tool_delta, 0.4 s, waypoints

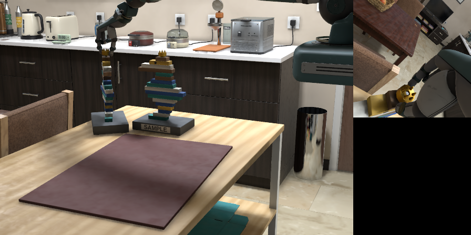R -263 234 1731, -10 99 2, -82 -9 56, 20, tips 15 22 125, 15 70 125, 6 45 63. Base. Camera 526, 0 27 96, 100 1 0

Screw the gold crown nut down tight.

R504498500486450436501t500499500i500501500m500499510
